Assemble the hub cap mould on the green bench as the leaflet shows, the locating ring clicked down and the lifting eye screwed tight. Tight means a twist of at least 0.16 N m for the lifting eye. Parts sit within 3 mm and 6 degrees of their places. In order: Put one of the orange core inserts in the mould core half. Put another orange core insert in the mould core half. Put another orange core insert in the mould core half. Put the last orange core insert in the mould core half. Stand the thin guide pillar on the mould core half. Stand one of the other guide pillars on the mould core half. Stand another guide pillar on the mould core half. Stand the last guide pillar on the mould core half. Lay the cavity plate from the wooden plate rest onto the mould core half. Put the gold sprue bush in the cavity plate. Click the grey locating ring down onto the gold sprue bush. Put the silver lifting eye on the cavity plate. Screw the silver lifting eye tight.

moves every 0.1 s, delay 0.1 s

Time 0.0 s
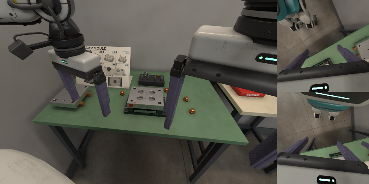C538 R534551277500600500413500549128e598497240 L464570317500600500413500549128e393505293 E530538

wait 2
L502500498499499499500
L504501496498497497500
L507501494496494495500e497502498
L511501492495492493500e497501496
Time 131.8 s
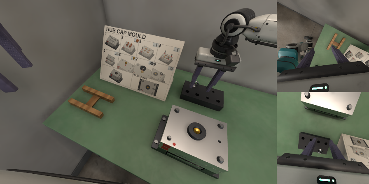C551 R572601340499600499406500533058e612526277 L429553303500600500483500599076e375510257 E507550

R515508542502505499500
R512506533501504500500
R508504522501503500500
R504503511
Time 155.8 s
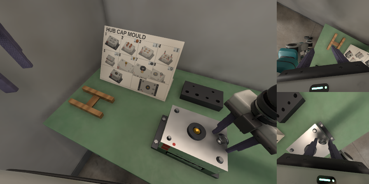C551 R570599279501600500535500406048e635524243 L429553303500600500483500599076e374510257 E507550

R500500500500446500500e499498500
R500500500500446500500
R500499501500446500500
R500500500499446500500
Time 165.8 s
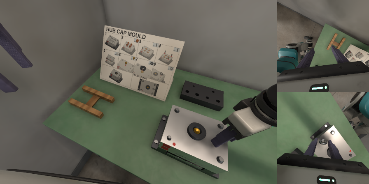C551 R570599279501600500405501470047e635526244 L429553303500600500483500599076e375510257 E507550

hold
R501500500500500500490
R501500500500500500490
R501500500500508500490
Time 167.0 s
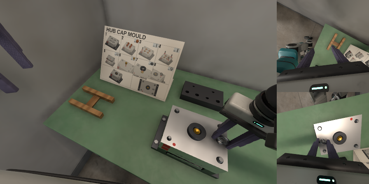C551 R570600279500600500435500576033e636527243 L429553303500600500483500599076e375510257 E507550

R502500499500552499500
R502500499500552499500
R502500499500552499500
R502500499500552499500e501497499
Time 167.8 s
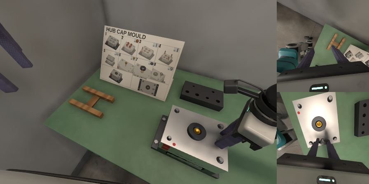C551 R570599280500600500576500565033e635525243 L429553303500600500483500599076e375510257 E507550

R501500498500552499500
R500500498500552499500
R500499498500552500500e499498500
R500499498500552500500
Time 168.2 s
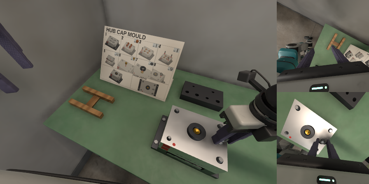C551 R570600280500600500600500492033e635525243 L429553303500600500483500599076e374510257 E507550

R500499498500551499500
R500499499500551500500e499497500
R500499499500552500500
R500499499500544499500
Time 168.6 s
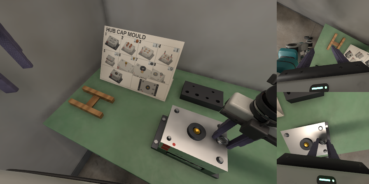C551 R570599279500600500565500424033e635524243 L429553303500600500483500599076e374510257 E507550

R500499499500523500500
R500499499500506500500
hold
hold
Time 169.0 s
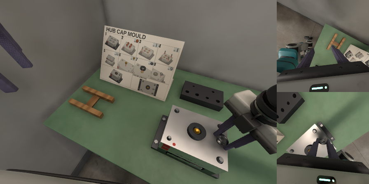C551 R570599279500600500530500405033e635524243 L429553303500600500483500599076e374510257 E507550

R500499500500500500515
hold
hold
hold
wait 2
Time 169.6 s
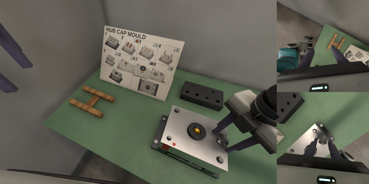C551 R570599279501600500530500405048e635524243 L429553303500600500483500599076e375510257 E507550

R500500500500491500500
R500500500500470500500
R500500500500453500500e498498501
R500500500499447500500
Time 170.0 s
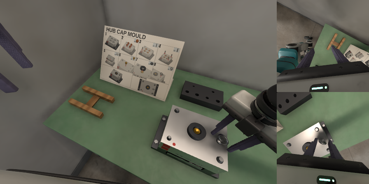C551 R570599279501600500557500418048e635524243 L429553303500600500483500599076e374510257 E507550

R500500500499446500500
R500501499500446500500
R500500500500446500500
R500500500500445500500e499498500
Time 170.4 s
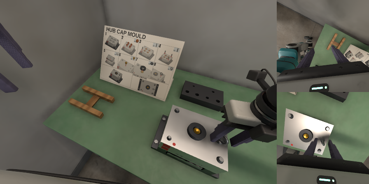C551 R570599279501600500599499487048e635525244 L429553303500600500483500599076e374510257 E507550

R500500500500445500500
R500500500499446500500
R500500500499446500500
R500500500499446500500e501501500
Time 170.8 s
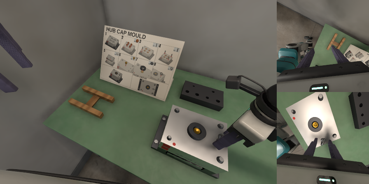C551 R570599279501600500583499556048e635525244 L429553303500600500483500599076e375510257 E507550

R500500500500446500500
R500500500500446500500
R500500500499446500500e500499500
R500500500499446500500
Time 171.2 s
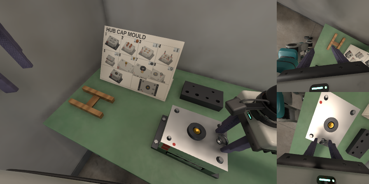C551 R570599279501600500504500600048e635526244 L429553303500600500483500599076e374510257 E507550

R500500500499446500500
R500500500499446500500
R500500501499446500500e500499501
R500500500500446500500
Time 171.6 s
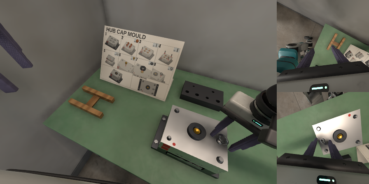C551 R570599279501600500429501570048e635526244 L429553303500600500483500599076e374510257 E507550

R500500500500446500500
R500500500499446500500e501500500
R500500500499451500500
R500501500500465500500
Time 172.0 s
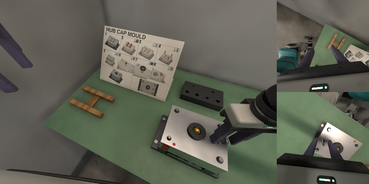C551 R570599279501600500400501496048e636526244 L429553303500600500483500599076e374510257 E507550

R500501500500480500500
R500500500500492500500
hold
hold
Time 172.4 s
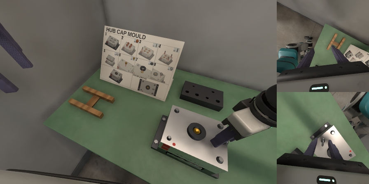C551 R570600279500600500405500470048e636527244 L429553303500600500483500599076e374510257 E507550

R500500500500500500460
R500500500500500500460
R500500500500500500460
hold
R500500500500500500466
hold
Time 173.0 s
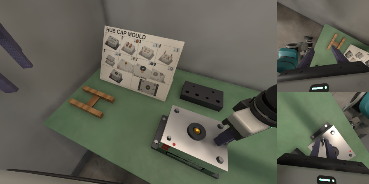C551 R570600279501600500405500470012e636527244 L429553303500600500483500599076e374510257 E507550

hold
hold
hold
hold
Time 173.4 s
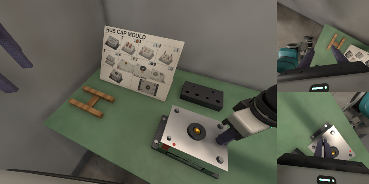C551 R570600279500600500405500470008e636527244 L429553303500600500483500599076e374510257 E507550

R500500500500509499500
R500500500500530499500e500497501
R500500500501546500500
R501500500501552500500
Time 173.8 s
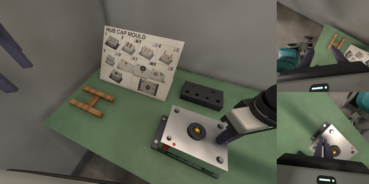C551 R570599279501600500400501490007e635526244 L429553303500600500483500599076e374510257 E507550

R501500500501554500500e500498499
R501500500501554499500
R501500500500553499500
R501500500501553499500e500497500
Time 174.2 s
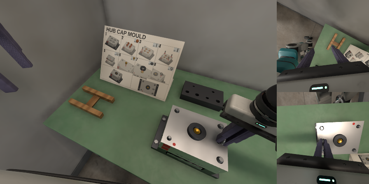C551 R570600279500600500424500565007e636526244 L429553303500600500483500599076e375510257 E507550

R501500500501554499500
R501500500500554499500
R502500499500548499500
R502500499500534499500
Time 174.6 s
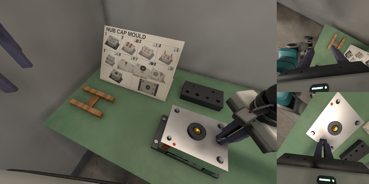C551 R570599279500600500496500600007e635526244 L429553303500600500483500599076e375510257 E507550

R502500499500523499500
R501500499500520499500e500497501
R501500499500519499500
R501500499500519499500
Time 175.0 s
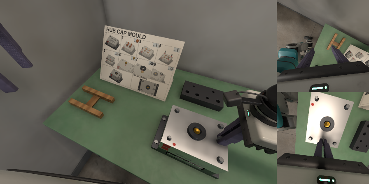C551 R570600279500600500537500593007e636526243 L429553303500600500483500599076e375510257 E507550

R502500499500517499500
R500500500500496500500
hold
hold
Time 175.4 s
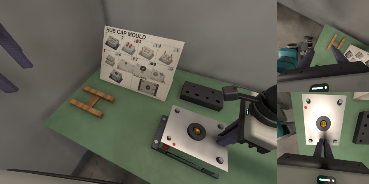C551 R570600279500600500547500588008e636526244 L429553303500600500483500599076e375510257 E507550

hold
hold
R500500500500502500537
hold
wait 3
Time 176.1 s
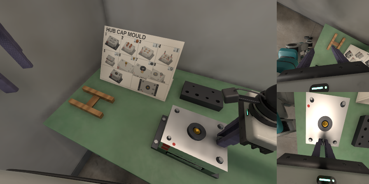C551 R570600279500600500545500590026e635526244 L429553303500600500483500599076e374510257 E507550

hold
hold
hold
R500489500
R500478500
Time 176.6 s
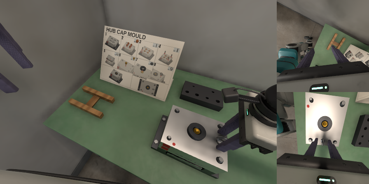C551 R570599279500600500545500589044e635526244 L429553303500600500483500599076e374510257 E507550

R499473498
R495471495
R486467487e495481505
R478463479e491475509
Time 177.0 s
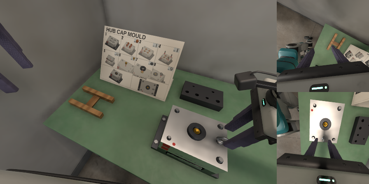C551 R568587278500600500545500589044e635522243 L429553303500600500483500599076e374510257 E507550

R473464474e488472512
R472468472
R478476477
R484484484
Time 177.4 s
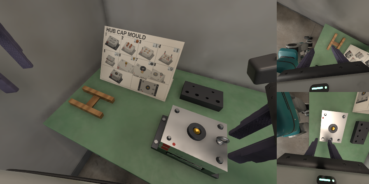C551 R557572267501600501545499589044e630510248 L429553303500600500483500599076e375510257 E507550

R491492492
hold
hold
hold
